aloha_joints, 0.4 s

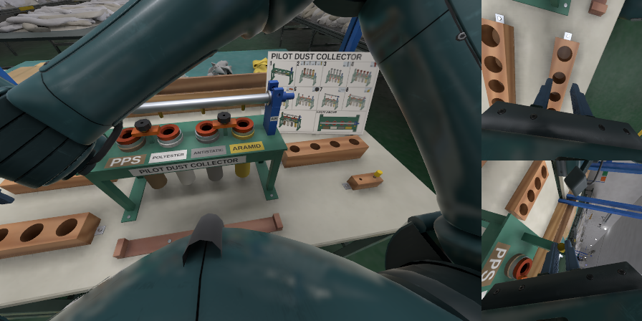R joints 128 -13 -101 103 -135 61 -5, 382 256 299, 73 59 -34, 0 50 87, 13. L joints 113 95 -98 120 -84 104 -65, 316 430 163, 0 0 -100, -100 1 0, 36. Torso joints 266. Base. Head -10 48. Camera 106 -13 452, 66 -11 -75, -17 -99 0
[1.981, 1.651, -1.717, 2.090, -1.465, 1.816, -1.127, 0.32, 2.239, -0.231, -1.756, 1.801, -2.358, 1.064, -0.096, 0.12, 0.266, 0.000, 0.000, 0.000, -0.167, 0.842]

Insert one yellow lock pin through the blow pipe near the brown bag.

[1.980, 1.650, -1.718, 2.087, -1.465, 1.814, -1.128, 0.32, 2.225, -0.223, -1.770, 1.776, -2.359, 1.037, -0.115, 0.07, 0.266, 0.000, 0.000, 0.000, -0.167, 0.842]
